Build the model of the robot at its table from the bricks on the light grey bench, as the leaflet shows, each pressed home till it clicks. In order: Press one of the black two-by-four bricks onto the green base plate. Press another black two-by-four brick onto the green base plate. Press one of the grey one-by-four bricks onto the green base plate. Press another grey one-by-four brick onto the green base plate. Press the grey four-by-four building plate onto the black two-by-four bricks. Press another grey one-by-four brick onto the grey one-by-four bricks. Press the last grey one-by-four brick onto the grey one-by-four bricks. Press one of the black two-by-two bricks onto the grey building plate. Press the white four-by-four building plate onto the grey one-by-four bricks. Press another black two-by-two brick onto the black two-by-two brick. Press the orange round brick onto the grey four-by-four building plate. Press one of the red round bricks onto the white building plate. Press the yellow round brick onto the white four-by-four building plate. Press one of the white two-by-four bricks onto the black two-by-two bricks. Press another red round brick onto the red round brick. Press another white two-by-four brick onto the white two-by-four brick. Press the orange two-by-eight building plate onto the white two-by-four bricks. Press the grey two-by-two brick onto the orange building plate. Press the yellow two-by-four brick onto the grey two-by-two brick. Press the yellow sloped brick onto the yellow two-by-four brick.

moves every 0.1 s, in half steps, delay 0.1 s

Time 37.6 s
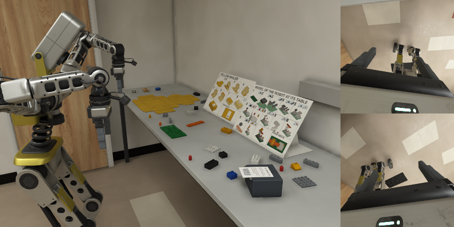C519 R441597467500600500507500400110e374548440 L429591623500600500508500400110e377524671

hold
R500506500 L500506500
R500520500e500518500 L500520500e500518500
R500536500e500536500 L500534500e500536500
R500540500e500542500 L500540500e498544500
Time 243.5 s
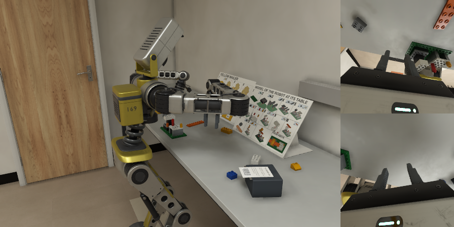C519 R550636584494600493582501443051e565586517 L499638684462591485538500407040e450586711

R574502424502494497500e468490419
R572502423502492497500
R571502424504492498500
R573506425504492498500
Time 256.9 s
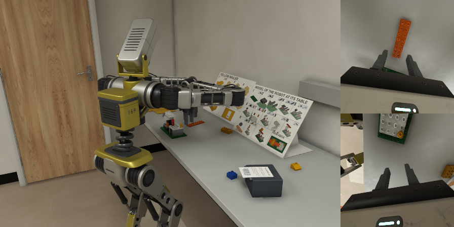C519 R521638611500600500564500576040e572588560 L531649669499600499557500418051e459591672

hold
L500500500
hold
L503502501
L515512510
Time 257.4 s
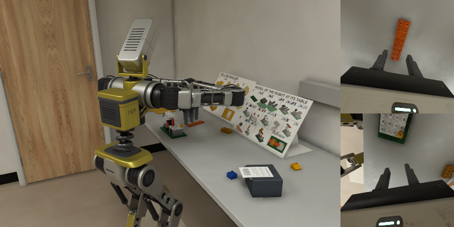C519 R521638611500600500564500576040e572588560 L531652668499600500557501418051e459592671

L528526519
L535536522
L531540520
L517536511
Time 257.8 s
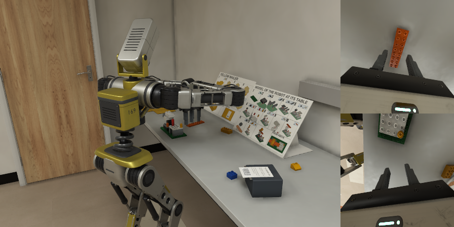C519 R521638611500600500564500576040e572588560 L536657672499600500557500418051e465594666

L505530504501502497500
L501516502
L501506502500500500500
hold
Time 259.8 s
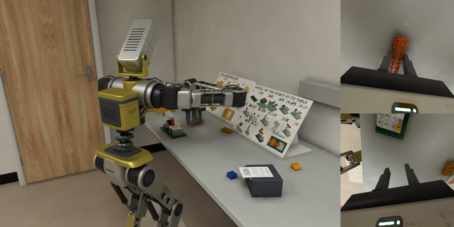C519 R526638608500600500565500576040e573588553 L539658673500600500560500420031e467595663

R566500445 L478444493500464500500e477468533
R554500453497502499500 L472446490500462500500
R531500472 L465452485498462501500
R511500492 L458458481498462501500
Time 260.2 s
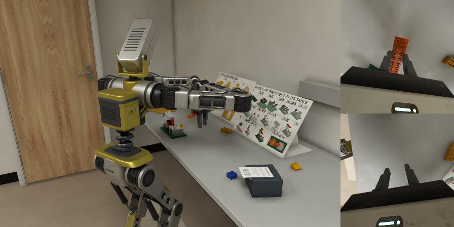C519 R539638596500600500566500575040e572587532 L534646672500600501579500439031e462589670

L454464481498462501500
L451468481498462501500
L450472479498462501500
L448476478500462500500
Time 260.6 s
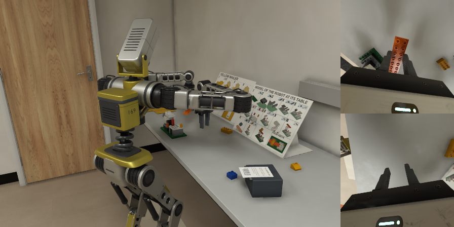C519 R541638595500600500566500575040e571587530 L525638667500600500593500464031e453586677

L448480478500462500500e459486526
L445480477498462501500e460486523
L445482477498462501500
L445484477498462501500
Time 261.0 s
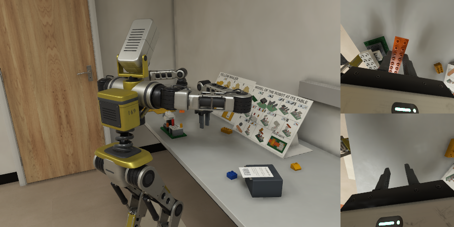C519 R541638595500600500566500575040e571587530 L513633662500600500600500491031e444584682

L445486477498462501500
L445488477498462501500
L445492477500462500500
L448500478501464502500
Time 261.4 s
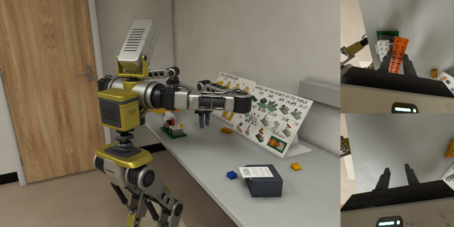C519 R541638595500600500566500575040e571587530 L501629657500600500598500520031e435583686

L465516485499476503500
L486530494498488501500
L497522499
L500508500
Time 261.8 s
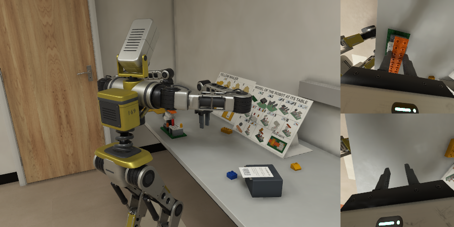C519 R541638595500600500566500575040e571587531 L494632654500600500593500538031e430585687

hold
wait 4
L499506498
L499512498
L500512500
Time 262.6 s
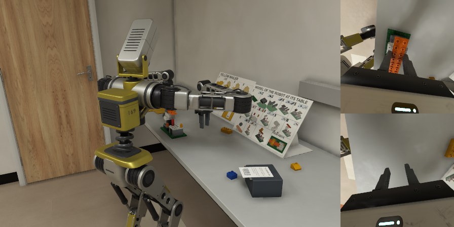C519 R541638595500600500566500575040e571587531 L494634653500600500593500538031e430586687

L500510500
L500512500
L499516498
L497526499
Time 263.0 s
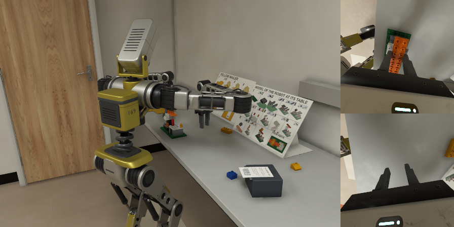C519 R540638595500600500566500575040e571587531 L494635653500600500593500538031e430587687

L496536497
L496534497
hold
hold
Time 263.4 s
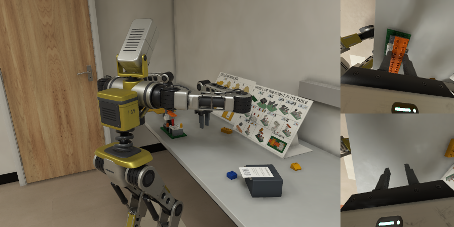C519 R540638595500600500566500575040e571587531 L494636653501600501592499538031e430587687

L497516499
L500504500499500503510
L500502500
hold
hold
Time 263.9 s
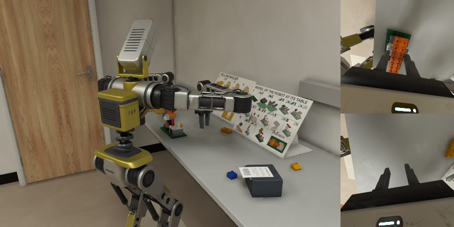C519 R541639595500600500566500575040e571587531 L494637653500600500592500538041e430588687

hold
hold
L499474503500502500500
L498452513500506500500
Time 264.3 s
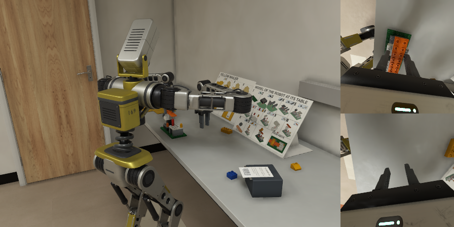C519 R541638595500600500566500575040e571587531 L494636653500600500593500538041e430587687

L494456548500514500500
L489476587500522500511e455484510
L488490606500528500500e451488510
L487496609500530500500
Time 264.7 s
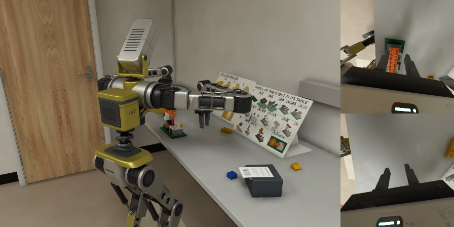C519 R541638595500600500566500575040e571587531 L492628666500600500597500526051e425583688

L486500609500530500500
L486504609500528500500
L486510609503528501500
L486518607503530501500
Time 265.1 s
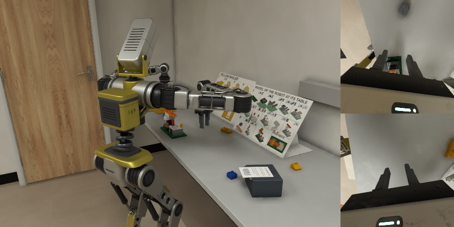C519 R541638595500600500566500575040e571587530 L488628690500600499600500505052e417583689

L488534601500530500500
L491550593500530500500
L493568572503528501500
L496578548503524501500
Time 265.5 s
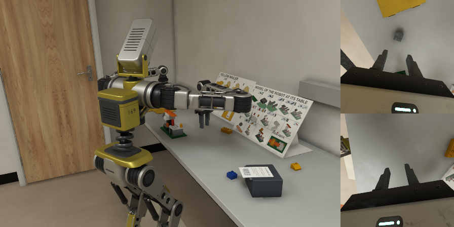C519 R541638595500600500566500575040e571587530 L485637711500600499598500483052e416586689

L499570523502518499500e504520498
L501552506502510499500e499512498
L500526500e499512498
L499510498e500504500
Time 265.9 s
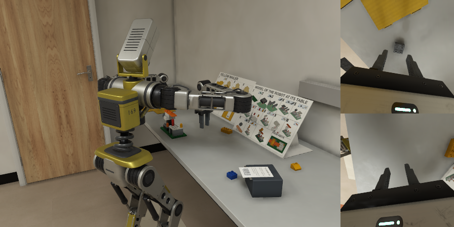C519 R541638595500600500566500575040e571587531 L485650716500600500596500472052e418591689

hold
L500500500
L503504501
L505526502
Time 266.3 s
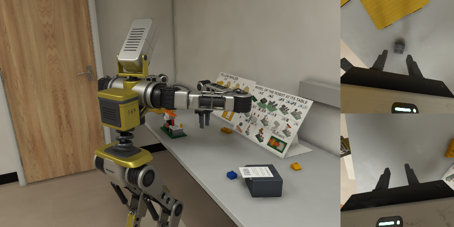C519 R541638595500600500566500575040e571587531 L485651716500600500596500472052e417591689

L510548502500498500500
L507552501
L503542501
L500524500
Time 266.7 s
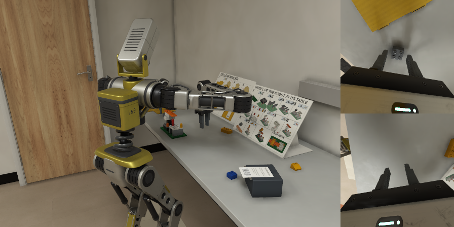C519 R541638595500600500566500575040e571587531 L486660716500600500596500473052e420595688

L500508500
hold
L500500500500500500460
L500500500500500500460
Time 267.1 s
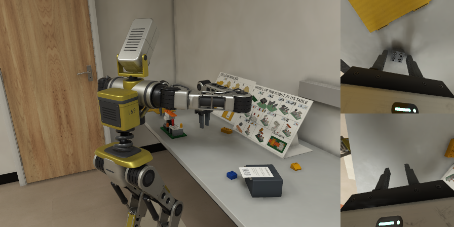C519 R541638595500600500566500575040e571587531 L486662716500600500596500473052e420596688

L500500500500500500460
L500500500500500500490
L500500500500500500490
L500500500500500500490
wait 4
L500476500500504500500
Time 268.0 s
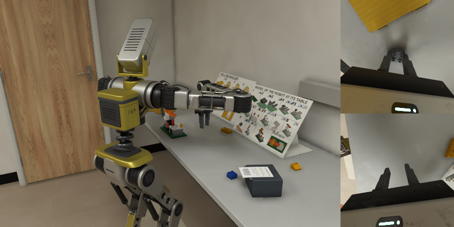C519 R541638595500600500566500575040e571587531 L486662716500600500596500473030e420596688

L500448496500508500500
L501428484500518500500
L503420467500528500500
L506422447500532500500
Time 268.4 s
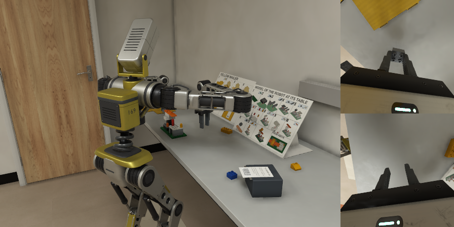C519 R541638595500600500566500575040e571587531 L486650713500600501593500463030e418593689

L506432431498534501500
L509444418498534501500e496474502
L510454411500534500500e501472502
L509462407500534500500e509480500
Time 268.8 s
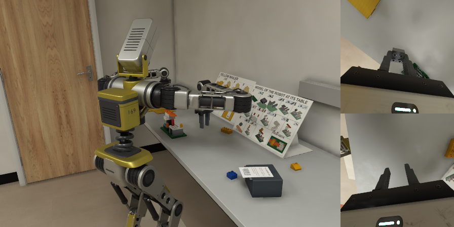C519 R541638595500600500566500575040e571587531 L488636698500600501581500441030e416587689

R500500500 L510468404498534501500
L509472402498534501500
L511476401498534501500
L511478401498534501500
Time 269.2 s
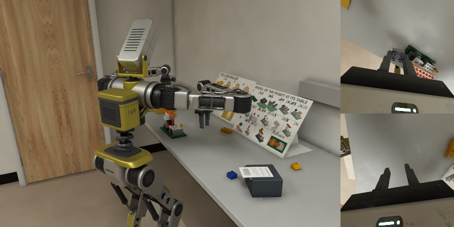C519 R541638595500600500566500575040e571587531 L491629677500600501563500422030e419583689

L510482404500534500500
L510490411500532500500
L507500424498526501500
L505516454498516501500
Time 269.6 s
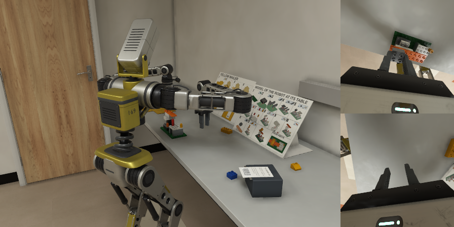C519 R541639595500600500566500575040e571587531 L493626657500600501542501409030e427582688

L502528483
L499522498
hold
hold
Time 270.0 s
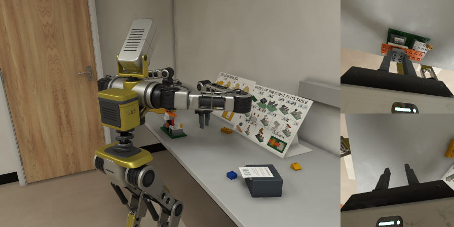C519 R541639595500600500566500575040e571587531 L494630653500600500538500408030e431584687

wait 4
L501506502
L500512500502502499500
L500512500
L500510500500500500500
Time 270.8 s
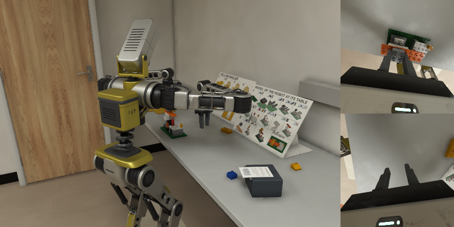C519 R541639595500600500566500575040e571587530 L494631653500600500538500407030e430585687

L498512501
L498518501
L497526499
L497532499
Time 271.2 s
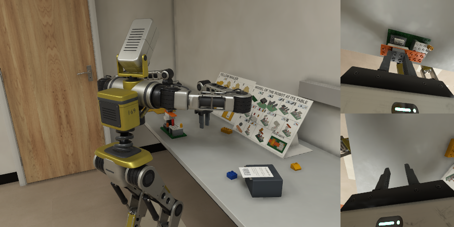C519 R540638595500600500566500575040e571587530 L494632653501600500538500407030e430585687

L497534499
hold
hold
L498518501
L498504501e498494501
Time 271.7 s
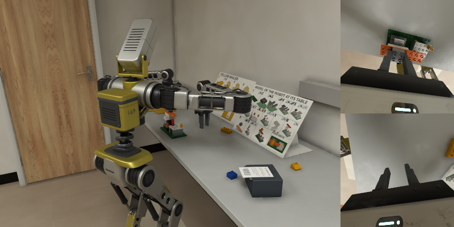C519 R540639595500600500566500575040e571587531 L494632653501600501538500407030e430585687

L498498501
L500494500
L500492500
hold
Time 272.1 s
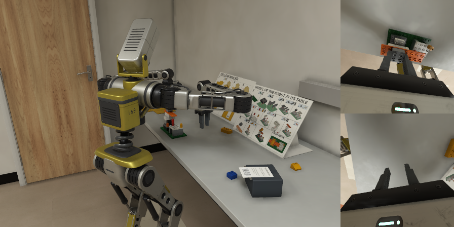C519 R541639595500600500566500575040e571587530 L494631653500600500538500407030e430584687

hold
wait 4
L499502498
L499504498
L500508500
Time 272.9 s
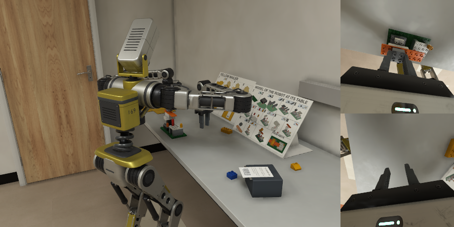C519 R541638595500600500566500575040e571587530 L494631653500600500538500407030e430584687

L500510500
L500512500
L497514499
L497522499
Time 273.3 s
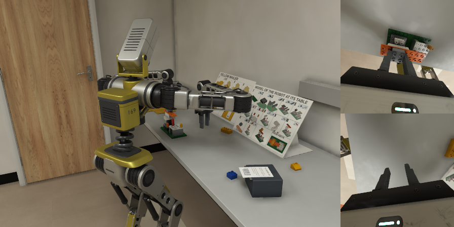C519 R541638595500600500566500575040e571587530 L494632653500600501538500407030e430585687

L497524499
L497524499
hold
hold
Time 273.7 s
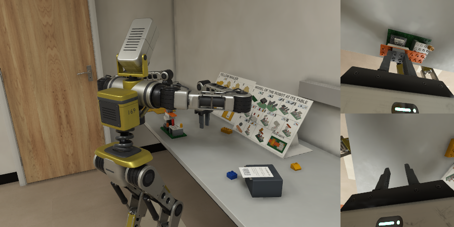C519 R540638595500600500566500575040e571587530 L494633653501600501538500407030e430585687

L497512499
L500504500499500503510
L500502500
hold
hold
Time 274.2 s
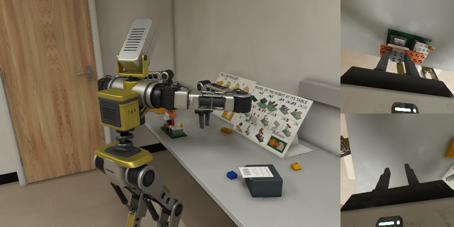C519 R541638595500600500566500575040e571587530 L494633653500600500538500407040e430585687

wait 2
R519504519500504500511 L500476500
R541506539500506500500 L492456502500502500500
R557508556500508500500 L464464512500514500500
R567510566502510499500 L431484523500526500500
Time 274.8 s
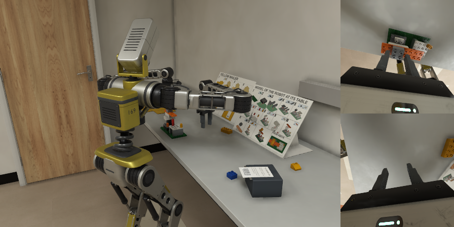C519 R545639600500600500568500573051e572587533 L493628653500600501537500407040e430583687

R574512572502512499500 L412500531500532500500
R577512572500512500500e505498556 L409510533498532501500
R578514574500512500500 L409518532499532503500
R576516575502510499500 L408522531501534502500
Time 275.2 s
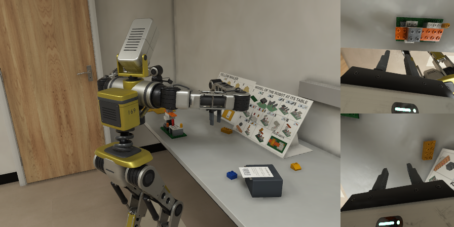C519 R560642615500600499574501568051e573589544 L476627659501600500516500401040e411584690

R570520569502510499500 L411526529501534502500
R563524559502510499500 L417532528501532502500
R542532541501508497500 L435538523500528500500
R519536519 L456540514500522500500
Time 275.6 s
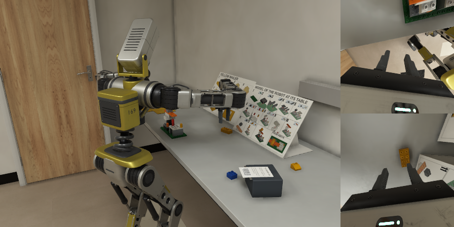C519 R575646630499600500579501562051e572590558 L457633665500600500491500400040e388587686

R507524505 L479526507501512502500
R503508501 L495510503
hold
L500500500
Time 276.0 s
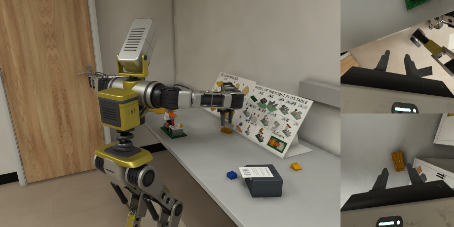C519 R577651632500600500580500561051e571592561 L451638667500600500481500402040e380588682

hold
hold
R502526504
R504552507500502500500
R503556505
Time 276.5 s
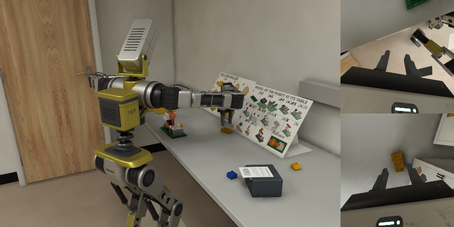C519 R577652633500600500580500560051e571593561 L451638667500600501481500402040e380588682

R503542501
R502524499
hold
hold
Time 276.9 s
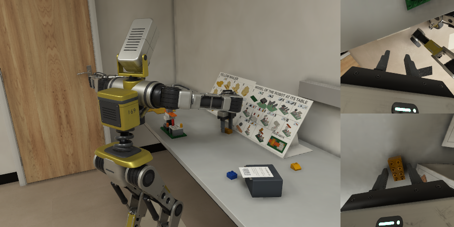C519 R578662633500600500580500560051e570597562 L451638667500600501481500402040e380588682

R500500500500500500460
R500500500500500500460
R500500500500500500469
hold
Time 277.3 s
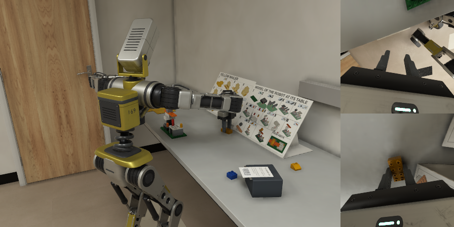C519 R578662633500600500580500560030e570597562 L451638667500600500481500402040e380588682

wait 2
R496474502500496500500
R488446504500488500500e505470497
R466434509500476500500 Le500492500
R444436514500468500500
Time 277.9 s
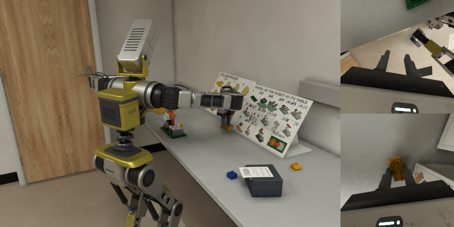C519 R576654634501600500576499565030e570594562 L451638667500600500481500402040e380588682

R429444520500464500500
R421452522498464501500
R416458522498462501500
R416462522500462500500
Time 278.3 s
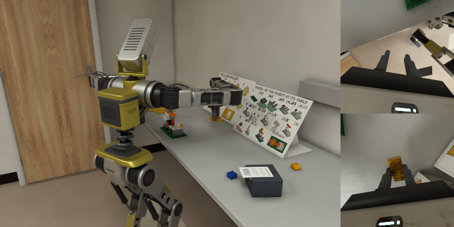C519 R560643638501600500556500583030e570589565 L451638667500600500481500402040e380587682

R415464523500462500500
R413466523500464500500
R413470523501464502500
R413470523499462503500
